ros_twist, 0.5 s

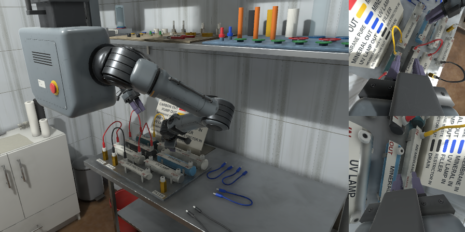R 465 -32 974, 53 38 -76, 68 35 65, 27. L 492 239 1106, 15 -55 -82, -96 -26 0, 36. Base. Camera -455 -900 1615, 69 64 -35, 67 -74 -3

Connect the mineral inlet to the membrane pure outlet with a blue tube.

right_twist: {linear: {x: 0.138, y: -0.180, z: 0.009}, angular: {x: -1.18, y: -0.68, z: 0.57}}
right_gripper: {position: 0.027}
left_twist: {linear: {x: -0.075, y: -0.183, z: 0.068}, angular: {x: -0.07, y: 0.02, z: -0.41}}
left_gripper: {position: 0.036}
cmd_vel: {linear: {x: 0.000, y: 0.000}, angular: {z: 0.000}}
